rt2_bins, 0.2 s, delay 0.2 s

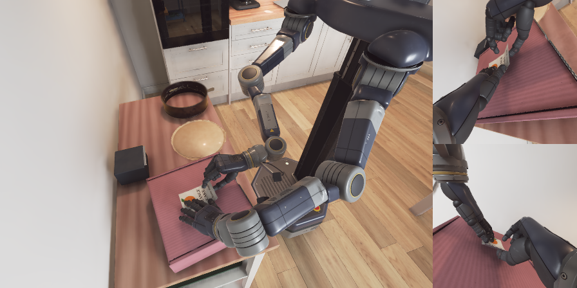R 586 243 119, 70 12 -70, 71 -9 70, 11, tips 16 28 125, 15 66 126, 7 44 74, -10 40 66, -21 39 59. L 612 357 68, 8 4 -100, -45 89 0, 33, tips 56 -104 74, 26 -146 94, 4 -157 95, -18 -145 97, -40 -123 85. Base. Camera 641 588 694, -16 -66 -74, -96 28 -4

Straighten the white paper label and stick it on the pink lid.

0 127 128 127 124 149 128 197 128 128 128 128 128 128 128 128 128 128 128 128 128 128 128 128 128 127 128 130 130 209 128 128 128 129 129 129 128 129 129 128 128 128 128 128 128 128 128 128
